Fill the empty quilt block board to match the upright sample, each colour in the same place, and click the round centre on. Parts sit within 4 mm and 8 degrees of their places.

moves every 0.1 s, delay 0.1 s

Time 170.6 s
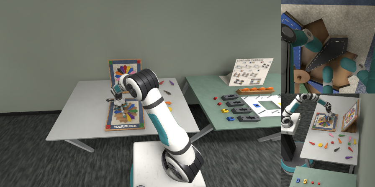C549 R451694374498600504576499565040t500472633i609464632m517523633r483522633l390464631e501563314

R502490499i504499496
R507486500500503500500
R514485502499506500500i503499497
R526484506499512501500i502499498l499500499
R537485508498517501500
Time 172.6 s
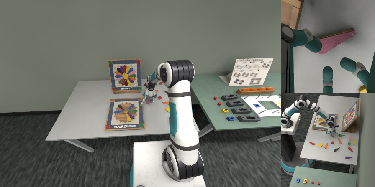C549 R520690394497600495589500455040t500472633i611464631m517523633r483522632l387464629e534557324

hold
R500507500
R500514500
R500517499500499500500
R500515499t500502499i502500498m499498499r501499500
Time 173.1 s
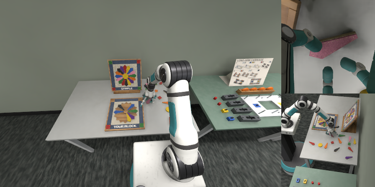C549 R520694394498600495590500456040t500472633i611464631m517523633r483522632l387464629e533559325

R501511499t500506499m497495499r503497500
R501506500t500505500
R501503499t500504500i502499498m497496500r503497500
Rt500504500m497496500r503496500
Rt500499500m497496500r499500500
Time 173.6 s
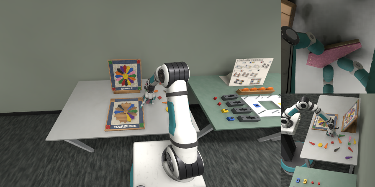C549 R520698394498600495590500456031t500477633i611464631m513518633r486520633l387464629e533562328

R501499499t500501499i501499499m499499499r500499499l501500502
Rt500501498i499500501l503501503
Rt500503498i498501502m500500499r502498499l504501504
R501498499t500503499i497501502l506502505
R501494499i497501502l506502505
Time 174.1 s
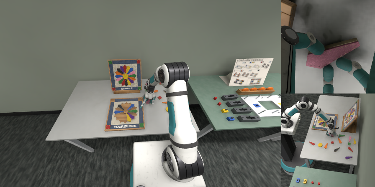C549 R520698394498600495590500456029t500477632i610464632m512517632r486520633l389464631e533562328

R501490499r500497499
R499483498500496500500t500502499i496501503m500499499l504501503
R497477495500491500500
R494473492501483500500
R490475488502475501500
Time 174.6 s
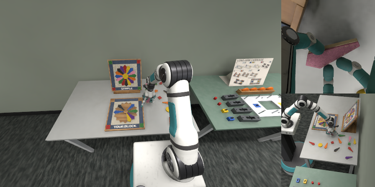C549 R519691393498600495594500465029t500477633i605466636m512518632r487519633l395466636e533558324

R487485485501467501500
R485494485501463500500
R483499486501462500500
R483499486501462500500
R483499486501462500500
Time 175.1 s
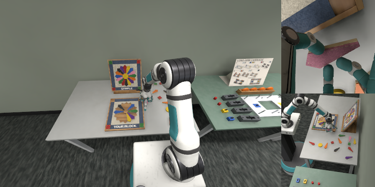C549 R511685386500600497596501527029t500477633i604466636m512518632r487519633l396466636e530552317

R482499487501462501500
R481499488500461501500
R481499488500461500500
R480499489501462499500
R480499489501462499500
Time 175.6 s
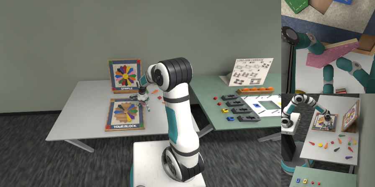C549 R500685380502600499555500584029t500477633i604466636m512518632r487519633l396466636e525550314

R480499489500462499500
R480500490499462499500m501498500l501500501
R480500490499461499500
R480501490500462499500
R482505490500466500500
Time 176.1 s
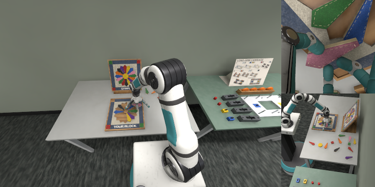C549 R489686375504600501486500599029t500477633i604466636m513517632r487519633l396466637e520550311

R484509491499471499500
R489509494499479499500
R493506497500487500500
R498503498500494501500
R500500498500498500500
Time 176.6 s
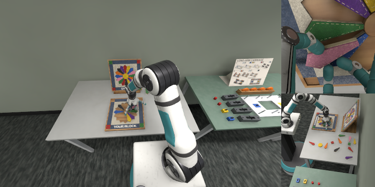C549 R483690372505600502448501585029t500477633i604466636m513517632r487519633l396466637e515552311

hold
hold
R501503500500500502500
R500507500500500503500
R498508499
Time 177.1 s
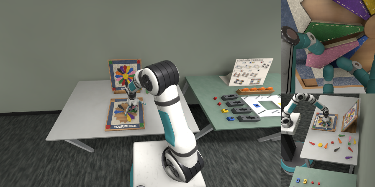C549 R483691372503600502447500585029t500477633i604466636m513517632r487519633l396466637e515552311

R495506497
R493503495
R494500495
R497499497
hold
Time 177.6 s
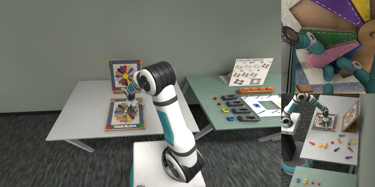C549 R480694370503600502447500585029t500477633i604466636m513517632r487519633l396466637e514554312

R500500499
R501500499t500501499
R501501499m500499500r500499500
Rt500499500m500501500r500501500
hold
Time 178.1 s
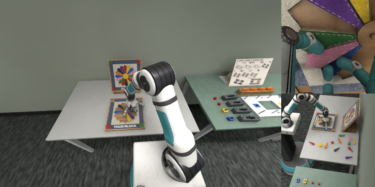C549 R479694370502600502447500585029t500477633i604466636m513517632r486519633l396466637e513554312

Rt500498500m501502500r499501500
Rr499502500
Rt500496500m503503500r498503500
R501496500t500496500m503503500r498503500
R501493500m502503500
R501494499i503499498m501503500r499501500l497499497
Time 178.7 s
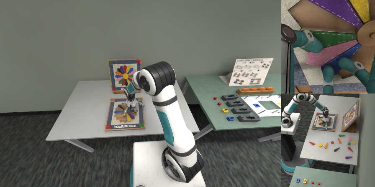C549 R479693370502600502447500585037t500473633i604466636m516520632r484523633l396466637e513554312

R501497498500499500500i506498495l494498495
Ri507498495l493498494
Ri505498495l494498495
R502498500i504499497l496499496
R506492504
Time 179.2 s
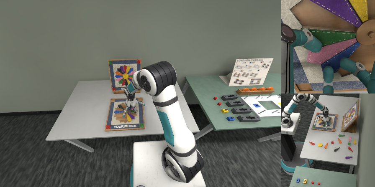C549 R479693370502600502447500585040t500472632i611464631m516522632r484523633l390464631e514553312

R512486510
R522482521500498500500l499500499
R532483530500497501500l499500500
R541490538500496501500
R546496543500496500500
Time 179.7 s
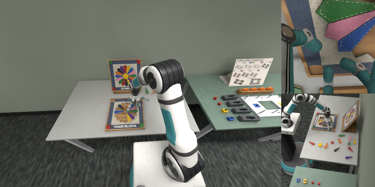C549 R490686381501600502444499583040t500472632i613463629m516523632r484523633l387463629e519552313

R548499545499496500500
R548499545500496500500
R548499545500496500500
R548499545500496500500
R548500546500496500500
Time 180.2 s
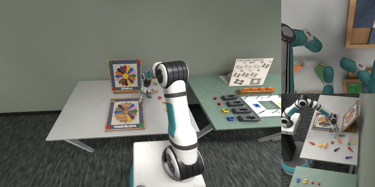C549 R515685405501600500438500578040t500472632i613463629m516523632r484523633l387464629e530559325

R547501545501496500500
R543504541501496500500
R537508534501497500500
R526508524501498500500
R516506514
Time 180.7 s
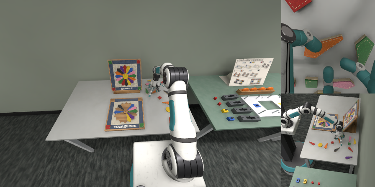C549 R536688427500600500432500574040t500472632i613463629m516523632r484523633l387464629e540573337

R507503506
hold
hold
R500499499
R501500499
R500507499500499500500
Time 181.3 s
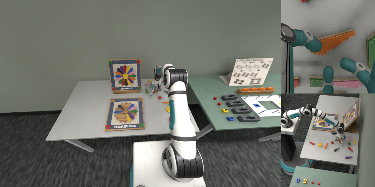C549 R539690430500600501432500573040t500472632i613463629m516523632r484523633l387464629e542577340

R500514499
R500517500
R500515500t500502500m499499500r501498499
R500511499t500505500m497496500r503495499
R501506499t500505500r503495500
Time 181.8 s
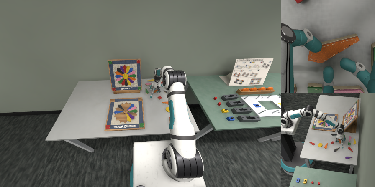C549 R539697430500600500431500573040t500472632i613463629m516522632r484523633l387464629e541581342

Rt500505500m497496500
Rt500504500m497496500r503496500
Rt500499500m497496500r500500499
Rt500501499m500499500r501498499
R500500499t500502498i498501502m500499498r501498498l502500502
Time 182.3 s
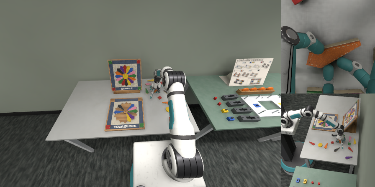C549 R539698430500600500432500573030t500477633i613463629m513518633r487519634l387464629e541582342

Ri497501503m501500499r501498499l503501503
Ri496501503m500499499l504501503
Ri497501503l503501503
R501497499
R501493499i496501503l504501503
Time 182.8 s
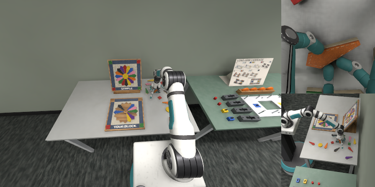C549 R539698430500600500431500573029t500476633i609465633m513517632r487519633l391465633e541582342

R499486496500499500500i499500501l502501501
R496479492500496500500
R489474483500491500500i499500501l502501502
R482473473500485500500i500501500
R475479464500479500500
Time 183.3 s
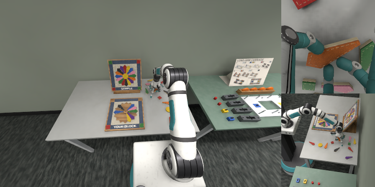C549 R534688423500600501423500563029t500476633i607465635m513517632r487519633l394466635e539571336

R469489458499475499500i501500499l500500499
R465497456499473499500r500497499l497499498
R463499457499472500500
R462499459499472500500m500499500l501500501
R461499461499471500500r501497499l502501501
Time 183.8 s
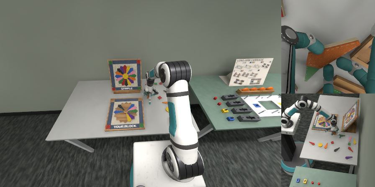C549 R518685403501600501403501524029t500476633i605466636m512517632r487519633l393465634e533559326

R460499462499471500500
R458499464500471500500
R456499467499470500500l501500501
R455499470499470500500
R454499473499470501500
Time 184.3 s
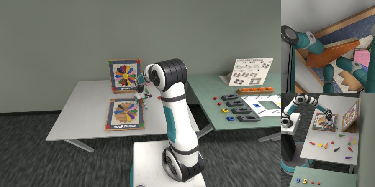C549 R493685383502600501407502464029t500476633i605466636m513517632r487519633l396466636e521552315

R452499475499470501500
R451499479499470500500
R450499481499470500500
R449500484499470501500
R448500487500470501500
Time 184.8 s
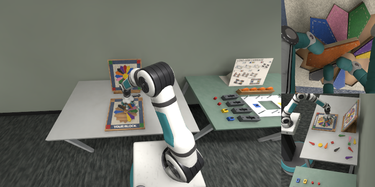C549 R469685373502600500436501423029t500476633i605466636m513517632r487519633l397466637e512553311

R451503489500471500500
R456507492500474500500
R465508495499480501500
R477507497499487501500
R489505498500493501500
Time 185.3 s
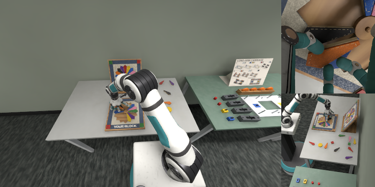C549 R446689368502600500476500403029t500476633i605466636m513517632r487519633l397466637e500561311

R497502498
hold
hold
hold
R501502501499501500500
R502506501498501500500
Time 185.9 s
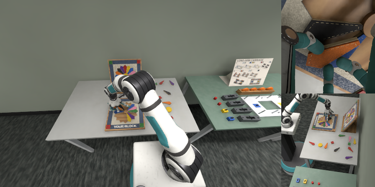C549 R444690368502600500480500402029t500476633i605466636m513517632r487519633l397466637e498562311

R504507500
R507505498
R509502496
R508500496
R506499497
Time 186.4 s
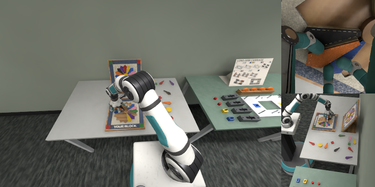C549 R446693368502600498479499402029t500476633i605466636m513517632r487519633l397466637e498564312

R503500499
R501500499
R501501499t500502499i502499498
R501501499t500501500i501500499r500499500
Rt500499500i501500500m500501500r499500500
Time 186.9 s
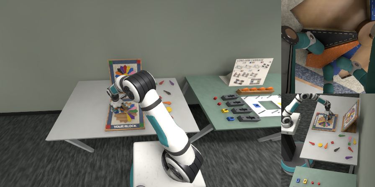C549 R447694367502600498479499402029t500476633i604466637m513517632r487519633l397466637e498563312

Rr499501500
Rt500498500m501501500
Rt500498500i501500499m501502500r499502500
Rt500496500i503499498m503503500r498503500
R501496499i500500501m503503500r498503500
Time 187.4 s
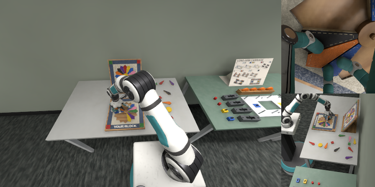C549 R447694367502600498479499402032t500475633i605466636m513518632r486520633l397466637e498563312

R501493499t500498500m502503500r498503500l499500500
Ri502499498m502502500l495498496
R501497499i504498496m501502500l493498494
Ri507498494r500500499l493498494
Ri507498494l495498495
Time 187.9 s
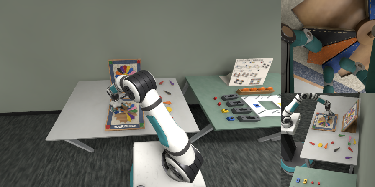C549 R447693367502600498479499402040t500472633i606466636m516522632r484523633l393465634e499563312

R502497500i506498494l497499497
R507492500500503500500i503499497l498499498
R515486501500507500500i502499498
R530482503500513500500i503499497
R544483506501519500500
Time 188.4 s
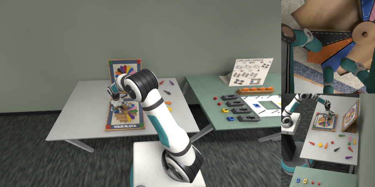C549 R450690368502600498475499403040t500472633i610464632m516523632r484523632l387463629e501560311

R555490510501524500500
R561496514501526500500
R563499518500527499500
R562499521500527499500
R560499525501527500500
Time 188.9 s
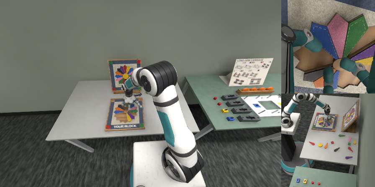C549 R478685375501600499437500423040t500472633i611464631m516523632r484523632l387463629e515552312

R558499528501527500500
R555500533501527499500
R552500538501527499500
R547499544501527499500
R541499549501527500500
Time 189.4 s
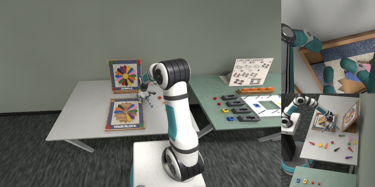C549 R507686392500600499407500463040t500472633i611464631m516523632r484523632l387463629e528554319

R532499555501526500500
R523501558501524500500
R512504556501521500500
R504506549501517500500
R500506536501512500500
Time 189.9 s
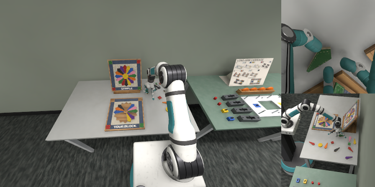C549 R522686421500600499400500508040t500472633i611464631m516523632r484523632l387463629e534570335

R499505522501507500500
R499502509
hold
hold
hold
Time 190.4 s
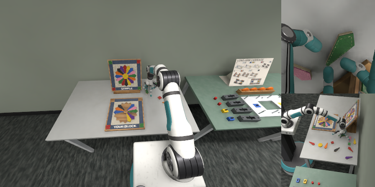C549 R521689432500600500402500521040t500472633i611464631m516523632r484523632l387463629e534581341

R500507500
R500515499
R500518499
R501516499
R501511499
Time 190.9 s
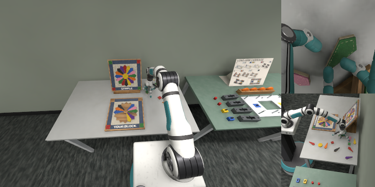C549 R521694432500600500402500520040t500472633i611464631m516523632r484523632l387463629e533583342

R501507499
hold
hold
R505500498r499500501
R510500497m500501501
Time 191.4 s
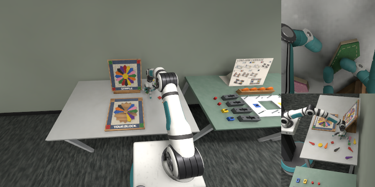C549 R521698432500600500402500520040t500472633i611464631m516522632r484523632l387463629e533585343

R518500495
R524500494
R521500494m501500501
R514500496m501500502
R507501497
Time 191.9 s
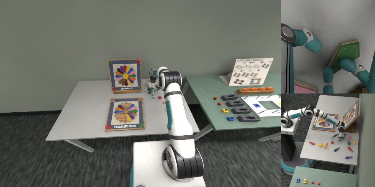C549 R529697430500600500402499520040t500472633i611464631m516523632r484523632l387463629e537583342

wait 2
Rr499501501
R502500499
R502496499
R501492499
R498487498500497500500
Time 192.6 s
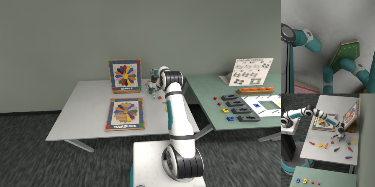C549 R531697430500600500402500520040t500472633i611464631m516523633r483523633l387463629e538582342

R495484497500493500500m500500499r501500500
R490484495500487500500
R486487493500483500500
R487492494500485500500
R492496496500490500500
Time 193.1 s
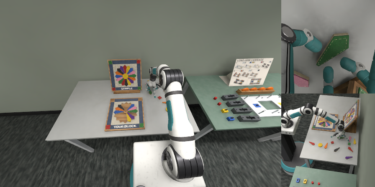C549 R527690428500600500400500503040t500472633i611464631m517523633r484523633l387463629e536577339

hold
R500499499
R501499499500500500500
hold
R500500499
R500506499
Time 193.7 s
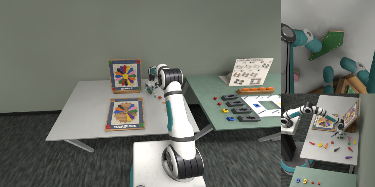C549 R525690427500600500400500494040t500472633i611464631m517523633r484523633l387463629e535577339

R500514499
R500517500
R500515500t500502500i502499498m499498500r501498500
R500511499t500505500m497496500r503495500
R500507499t500505500
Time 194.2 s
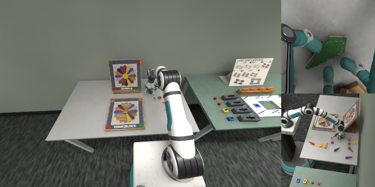C549 R524698427500600500400500494037t500474633i612464630m516521633r485522633l387463629e535581341

Rt500505500m497496500r503495500
Rt500504500m497496500r503495500
R501499499t500499499m500500499r503495499
Rt500501499m499498499r501499499
Rt500502498i498501502m499498498r501498498l503501503
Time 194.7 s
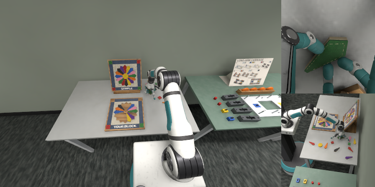C549 R524698427500600500400500494029t500476633i613463629m514519633r488517634l387463629e534581341

Rt500503499i497501503r500500499l505502505
R501498499i496501503m499498499l505502505
R501495499i497501502l503501503
R501490498500501500500i498501502
R500482493500503500500i496501503m499497498
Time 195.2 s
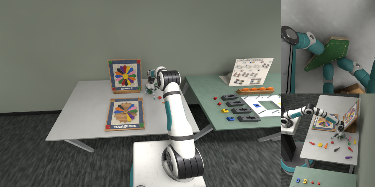C549 R524697427500600500400500494029t500477633i608465633m513519633r488517633l392465634e535581341

R499476486500505500500
R493474475500509500500i498501502r500499499
R487475465500513500500i498501501m500497499
R477484457500516500500
R469494455500516500500i500500499
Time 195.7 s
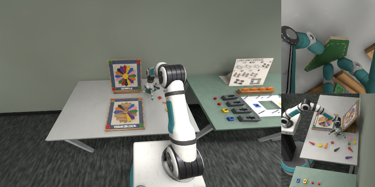C549 R520686415500600501401500511029t500477633i604466636m513519633r488517633l392465634e533568333

R463499455499515500500i499500500
R460499457499514500500
R459499459500513500500
R458499460500512500500
R457499461499511501500
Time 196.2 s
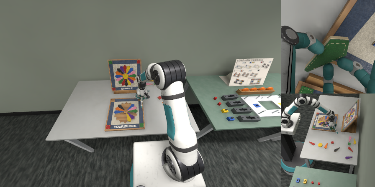C549 R499685393501600501407501537029t500477633i603466636m514519633r488517633l392465634e525556321

R456499461499511501500
R456499462500511500500
R457499461500511500500
R457499461500510501500
R457499460500510501500
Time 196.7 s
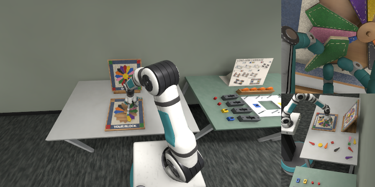C549 R476685372501600501416501555029t500477633i603466636m514519633r488517633l392465634e515552311

R458500460499511501500
R459501460499511501500
R464505463500509500500
R470508467500508500500
R480509476499506501500
